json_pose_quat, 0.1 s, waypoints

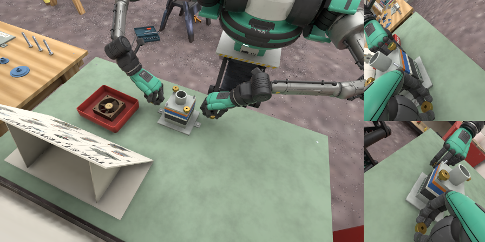R 408 -309 861, 1 0 -100, 9 100 0, 14, tips 15 30 124, 24 58 125, 6 59 125, -10 40 59, -21 40 53. L 398 -77 859, 1 -1 -100, 9 100 -1, 13, tips 15 -31 124, 24 -58 126, 6 -61 125, -10 -41 58, -21 -39 53. Camera 878 -85 1421, -59 -13 -80, -30 95 7
{"right": {"position": [0.408, -0.309, 0.861], "rotation": [0.005, 0.047, 0.999, 0.001], "gripper": 0.014, "thumb": [0.015, 0.030, 0.124], "index": [0.024, 0.058, 0.125], "middle": [0.006, 0.059, 0.125], "ring": [-0.010, 0.040, 0.059], "little": [-0.021, 0.040, 0.053]}, "left": {"position": [0.398, -0.077, 0.859], "rotation": [0.005, 0.046, 0.999, -0.003], "gripper": 0.013, "thumb": [0.015, -0.031, 0.124], "index": [0.024, -0.058, 0.126], "middle": [0.006, -0.061, 0.125], "ring": [-0.010, -0.041, 0.058], "little": [-0.021, -0.039, 0.053]}}

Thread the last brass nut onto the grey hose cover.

{"right": {"position": [0.408, -0.306, 0.912], "rotation": [0.005, 0.041, 0.999, 0.000], "gripper": 0.000, "thumb": [0.016, 0.047, 0.119], "index": [0.022, 0.051, 0.123], "middle": [0.006, 0.052, 0.122], "ring": [-0.010, 0.041, 0.057], "little": [-0.021, 0.041, 0.052]}, "left": {"position": [0.399, -0.079, 0.906], "rotation": [0.005, 0.042, 0.999, -0.003], "gripper": 0.000, "thumb": [0.016, -0.049, 0.118], "index": [0.022, -0.049, 0.123], "middle": [0.006, -0.052, 0.122], "little": [-0.021, -0.041, 0.051]}}
